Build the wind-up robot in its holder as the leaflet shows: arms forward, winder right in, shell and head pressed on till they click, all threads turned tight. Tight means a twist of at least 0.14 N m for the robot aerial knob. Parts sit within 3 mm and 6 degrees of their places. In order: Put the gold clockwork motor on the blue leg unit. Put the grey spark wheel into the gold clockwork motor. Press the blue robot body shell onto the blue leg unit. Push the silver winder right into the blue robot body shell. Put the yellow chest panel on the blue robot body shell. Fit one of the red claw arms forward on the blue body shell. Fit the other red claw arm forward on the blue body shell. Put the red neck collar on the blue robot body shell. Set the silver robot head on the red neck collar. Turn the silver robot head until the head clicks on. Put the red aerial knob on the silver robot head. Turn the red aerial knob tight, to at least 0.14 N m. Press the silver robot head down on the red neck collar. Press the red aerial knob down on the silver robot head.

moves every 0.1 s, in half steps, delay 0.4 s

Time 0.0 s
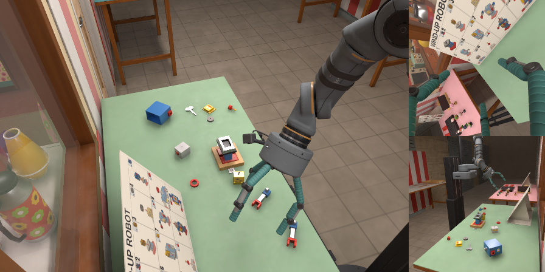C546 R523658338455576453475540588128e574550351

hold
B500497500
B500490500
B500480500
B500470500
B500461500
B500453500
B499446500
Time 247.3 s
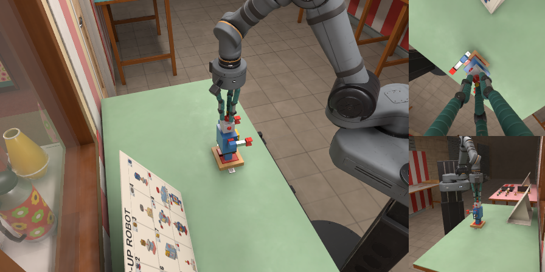C546 R516669439500600499400500498020e556559416

R498502501502602499500
R498502501502604499500
R498502501500604500500
R498502501500602500500
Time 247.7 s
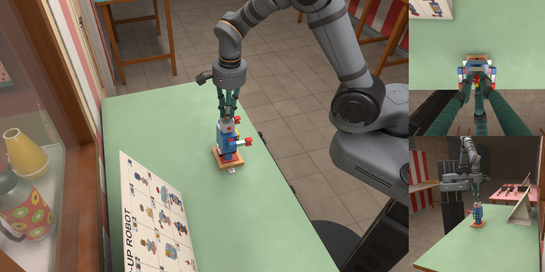C546 R516669439500600499421501561020e556560415

R498502501500602500500
R498502501500596500500
R498502501500560500500
R498502501500522500500
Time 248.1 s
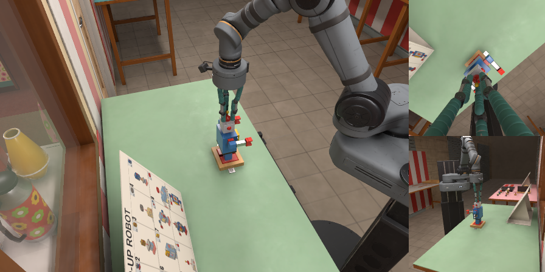C546 R516669439500600500487500599020e557561413

hold
hold
R498500501500498500510
R498500501500492500500
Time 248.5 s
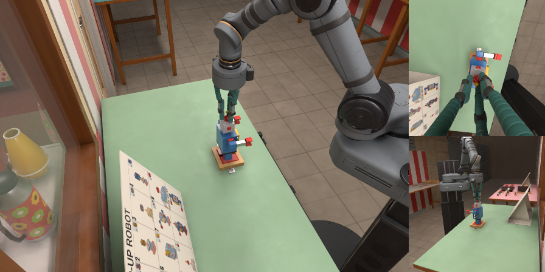C546 R516669439500600500542500591020e557562412

R498498501500456500500
R500498500500416500500
R500500500500398500500
R500502500501396502500
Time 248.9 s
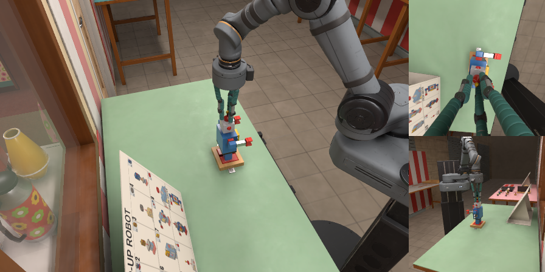C546 R516669439500600500540500591026e557562412

R500500500501396502500
R502498499500396500500
R502500499500398500500
R500502500500398500500
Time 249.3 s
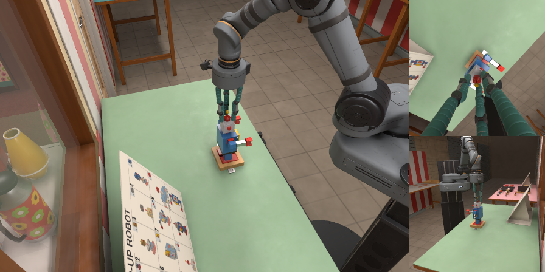C546 R516669439500600500472500596030e557561413

R500500500500396500500
R500500500500396500500
R500500500500396500500
R500500500500396500500e502498504
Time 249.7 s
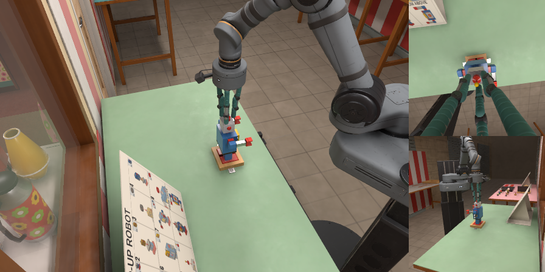C546 R516669439500600500412500548030e556559415

R501500502501398502500
R500500500500398500500
R500500500500396500500
R500500500500396500500
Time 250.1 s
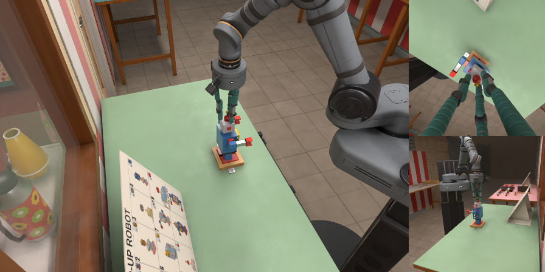C546 R516669439500600500402500481030e556559416

R500500500500396500500
R502500499500398500500
R500500500500398500500
R500500500500396500500
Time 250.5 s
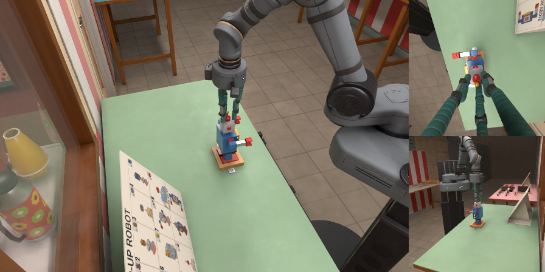C546 R516669439500600500452500412030e557558418

R501500502500396500500
R501500502500398500500e501498506
R500500500500398500500
R501500497500396500500
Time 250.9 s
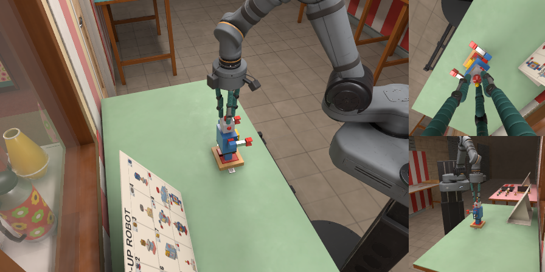C546 R516669439500600500528500404030e557557420

R502502499500396500500
R501500502500396500500
R501500502500398500500
R500500500501404502500
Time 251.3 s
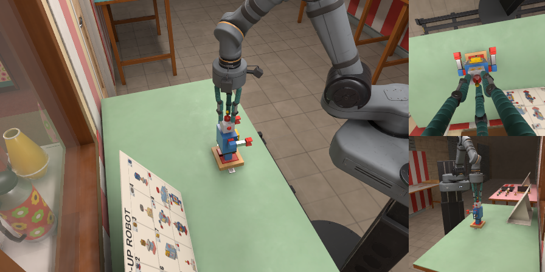C546 R516669439500600500582500443030e557556422

R500500500501440502500
R500500500500480500500
hold
R500500500500500500470
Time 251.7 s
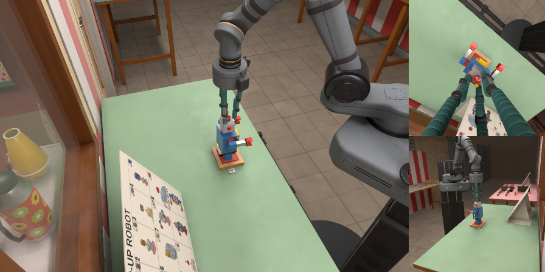C546 R516669439500600500598500518030e558556425

hold
hold
hold
hold
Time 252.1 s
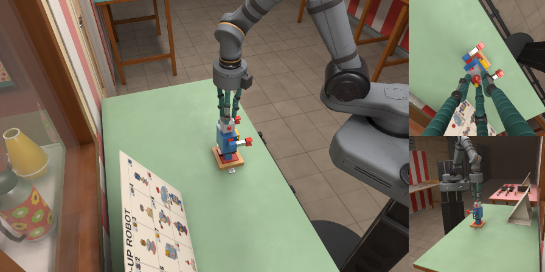C546 R516669439500600500594500535030e558556425

hold
hold
hold
R500500500
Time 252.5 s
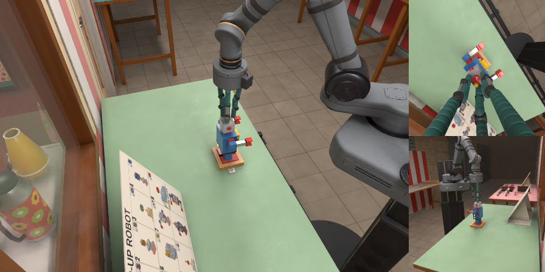C546 R516669439500600500594500535023e559556425

hold
R500500500500508500500
R500500500498544501500
R500502500497584499500
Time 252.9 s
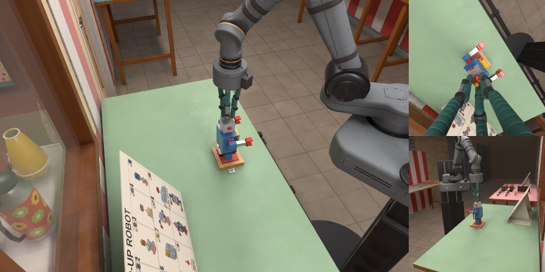C546 R516669439500600500594500535020e559556425

R500502500499602498500
R500502500499606498500
R500502500500606500500e495502482
R500502500500606500500
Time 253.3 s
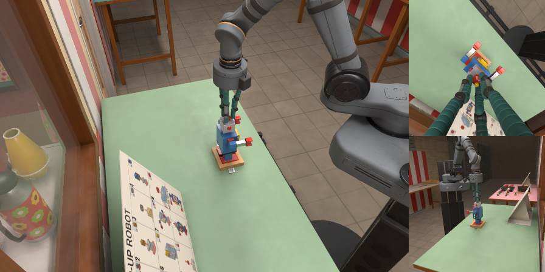C546 R516669439499600500600501503020e558556425

R498502501500606500500
R498502501500606500500
R498502501500604500500
R498502501500604500500
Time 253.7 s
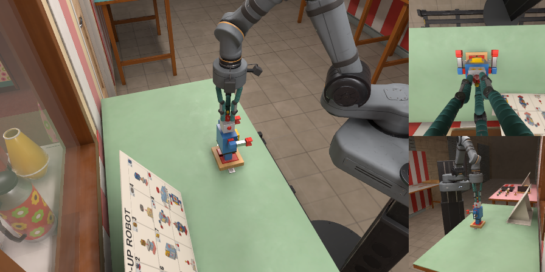C546 R516669439500600500578500438020e558556423

R498502501500606500500
R498502501500606500500
R498502501500606500500
R498502501500604500500
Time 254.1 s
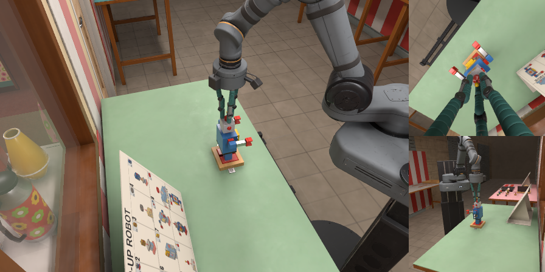C546 R516669439500600500500500400020e557557420

R498502501500604500500
R498502501500606500500
R498502501500606500500
R498502501500606500500
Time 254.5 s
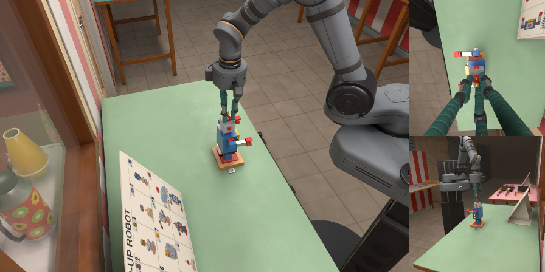C546 R516669439500600499436500424020e557558418

R498502501500606500500
R498502501500604500500
R498502501499604498500
R498502501499606498500e498512487
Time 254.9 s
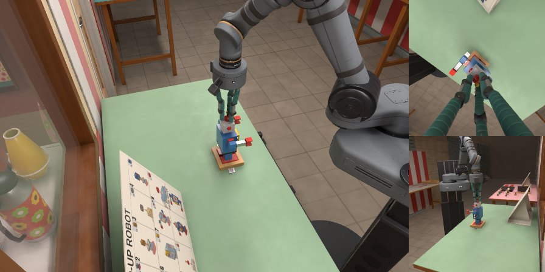C546 R516669439500600499400500503020e557559416

R498502501502606499500
R498502501502606499500
R498502501500604500500
R498502501500604500500
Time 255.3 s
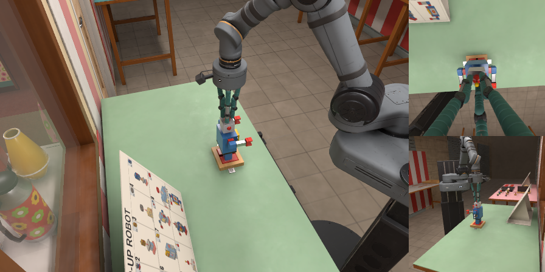C546 R516669439500600499425500567020e556559415

R498502501499606498500
R498502501500598500500
R498502501500562500500
hold
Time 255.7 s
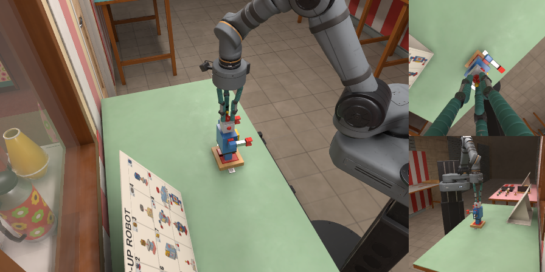C546 R516669439500600500505500600020e557562412

hold
hold
R498500501498500501510
R498500501498492501500
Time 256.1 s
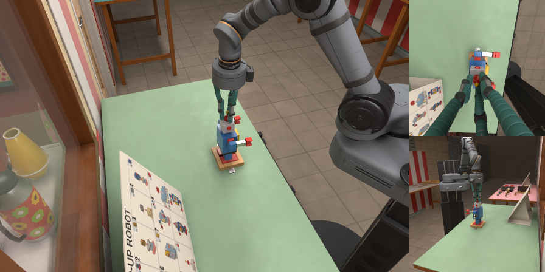C546 R516669439500600500551500586020e557562412

R500500500501454502500
R502498499503414501500
R499498498502396499500
R500500500500394500500
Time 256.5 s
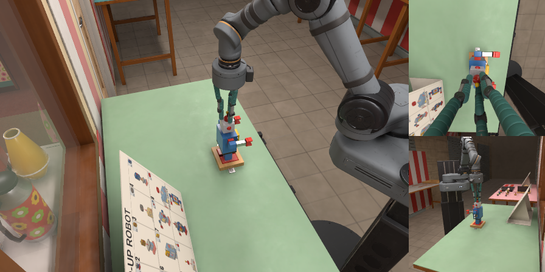C546 R516669439500600499549501587029e557562412

R500502500500394500500
R501500502500392500500
R500500500501392502500
R500500500501394502500
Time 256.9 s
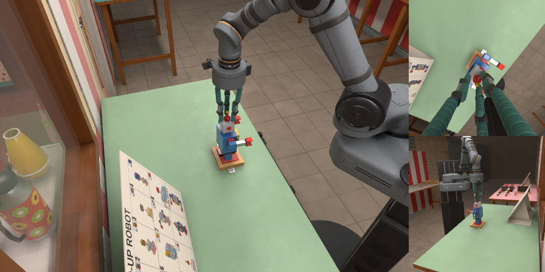C546 R516669439500600500480500598030e556561413

R502500499500394500500
R500500500500394500500
R500500500500394500500e499500503
R500500500500394500500
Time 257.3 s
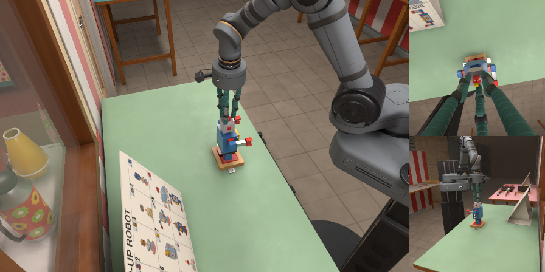C546 R516669439500600500420499561030e556560414

R502500499500394500500
R501500502500394500500
R501500502500392500500
R500500500500392500500
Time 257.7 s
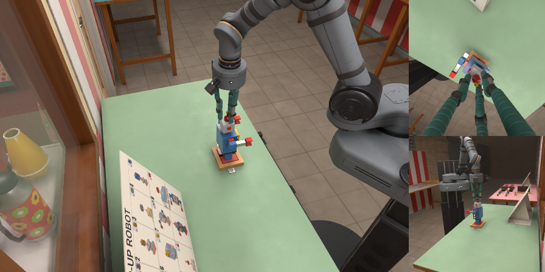C546 R516669439500600500401500484030e556559415

R500500500501394502500
R500500500500394500500
R500500500500394500500
R500500500500394500500
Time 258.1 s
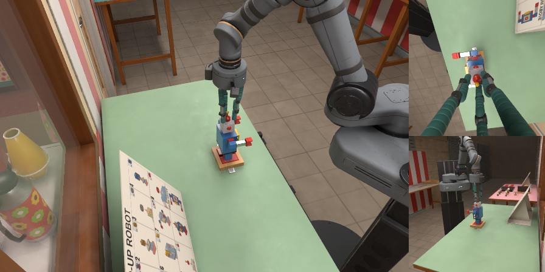C546 R516669439500600500444500417030e557558417

R500500500500394500500
R500500500500392500500
R503500501500392500500
R503500501500394500500
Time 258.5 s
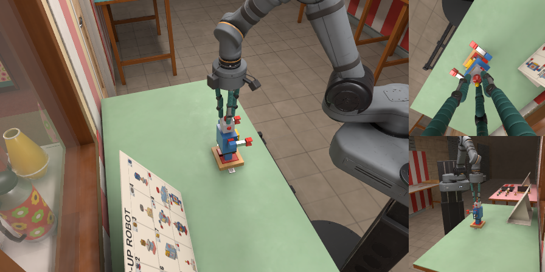C546 R516669439500600500530500405030e557557420

R500500500500394500500e501500506
R500500500500394500500
R499500498501394502500
R500500500501400502500
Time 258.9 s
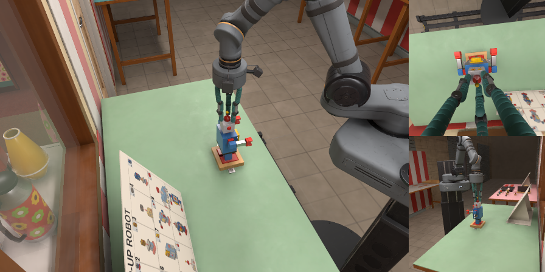C546 R516669439500600500590500456030e558556423

R501500502500438500500
hold
R499500498500498500500
R500500500500500500470
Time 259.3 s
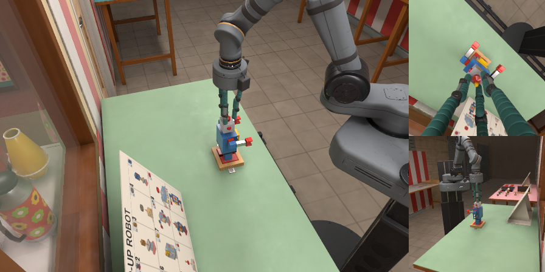C546 R516669439500600500597500525030e558556424

hold
hold
hold
hold
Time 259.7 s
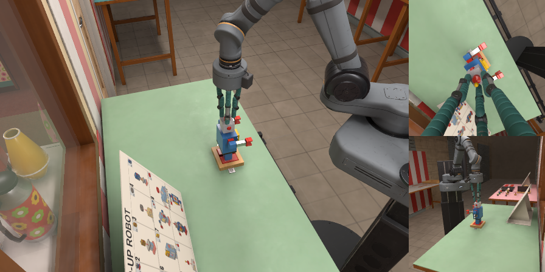C546 R516669439500600500591500542030e558556425

hold
hold
hold
R500500500500508500500
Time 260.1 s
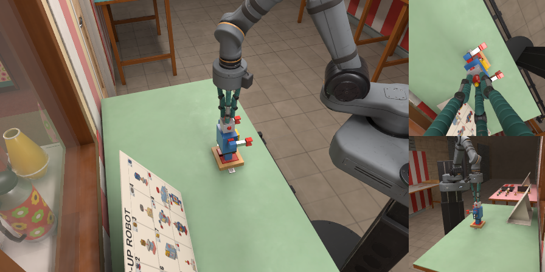C546 R516669439500600500591500542021e558556425

R500502500500544500500
R500502500500584500500
R500502500499602498500
R500502500497606499500
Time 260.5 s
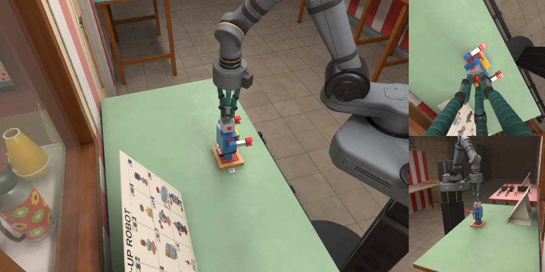C546 R516669439500600500591500541020e558556425

R500502500500606500500
R500502500500604500500
R500502500499606498500
R498502501497606499500e494504483
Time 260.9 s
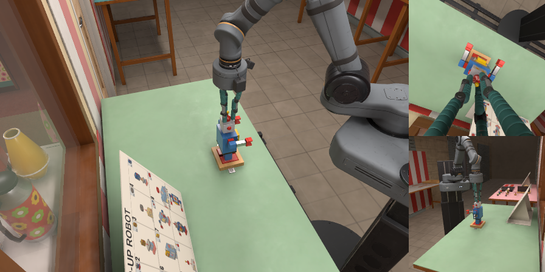C546 R516669439500600500596500471020e558556424

R498502501500606500500
R497502499502606499500
R498502501500606500500
R498502501498606501500
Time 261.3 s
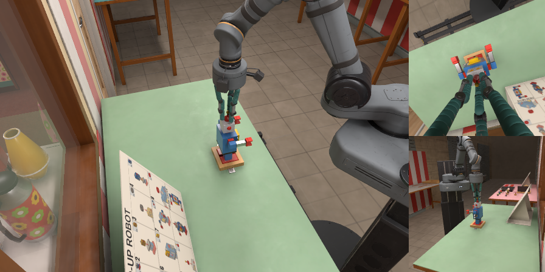C546 R516669439500600499546499411020e557557421

R498502501500604500500
R498502501500604500500
R498502501500606500500
R498502501500606500500
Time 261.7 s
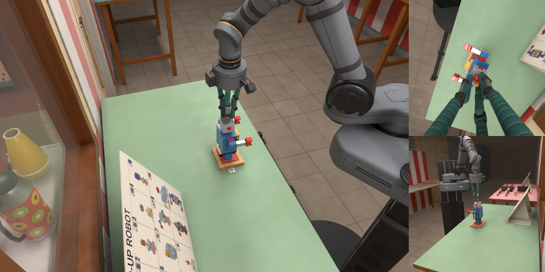C546 R516669439500600499468499405020e556558419

R498502501502604499500
R498502501502606499500
R498502501500606500500
R498502501500604500500
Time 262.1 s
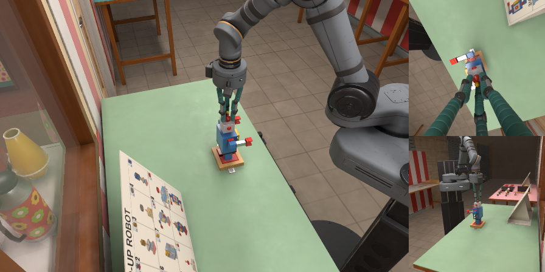C546 R516669439500600499410500457020e556558417

R498502501500606500500
R498502501500606500500
R498502501500606500500
R498502501500606500500
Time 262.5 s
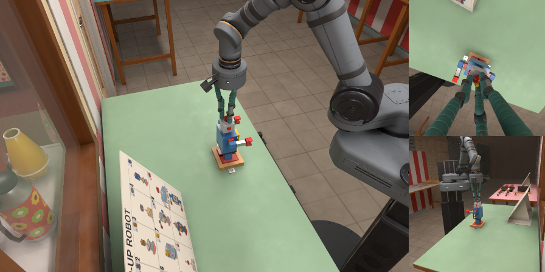C546 R516669439500600499406500534020e556559415

R498502501499606498500
R498502501499604498500
R498502501500604500500
R498502501500598500500
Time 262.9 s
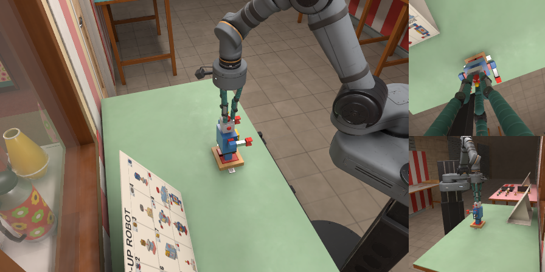C546 R516669439499600500460500592020e557560414

R498502501500562500500
R498502501500522500500
hold
hold
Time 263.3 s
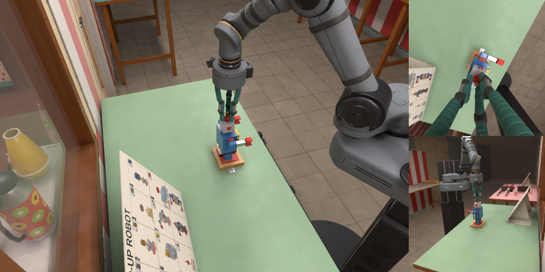C546 R516669439500600500535500594020e557562412

R498502501500498500510
hold
hold
R499498498500500500500
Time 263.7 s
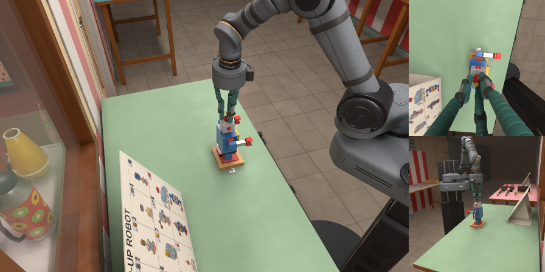C546 R516669439500600500544500590020e557562412

R501498497500478500500
R500500500500438500500
R501500502501410502500e501500502
R500500500501402502500
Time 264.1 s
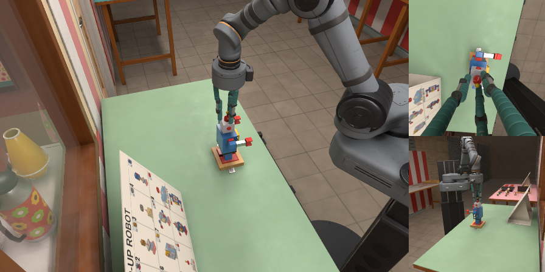C546 R516670439500600500544500590030e556562412

R501500497500400500500
R500500500502400499500
R499502503500402500500
R500500500501400502500
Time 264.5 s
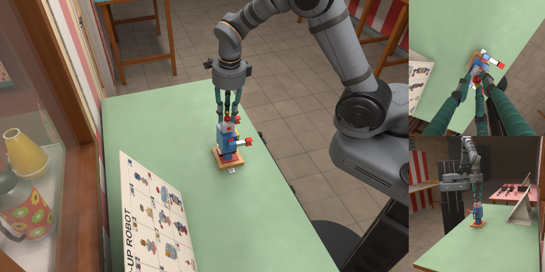C546 R516669439499600500487500599030e557561413

R502500499501400502500
R500500500500402500500
R500500500500402500500
R501500502500402500500
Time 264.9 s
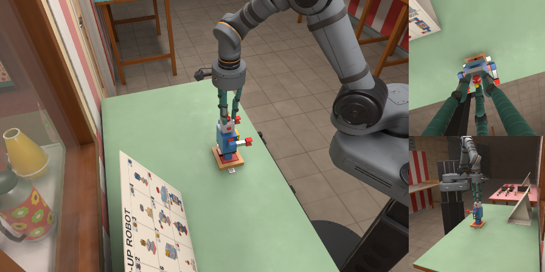C546 R516670439500600500422500563030e556560414

R500500500500424500500
R500500500500464500500
R500500500
hold
